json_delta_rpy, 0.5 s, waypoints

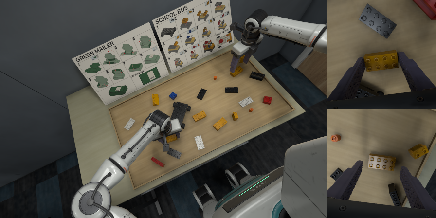R 578 -373 72, 0 0 -100, 7 -100 0, 78. L 457 124 24, 0 0 -100, 23 97 0, 69. Base. Camera 239 128 811, 43 -6 -90, -49 -85 -17

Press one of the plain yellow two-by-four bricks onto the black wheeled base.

{"left": {"position": {"x": 0.0, "y": 0.0, "z": 7.9}, "grip": 0.41}, "base": {"forward": 0.0, "left": 0.1, "turn_left": 0.0}}
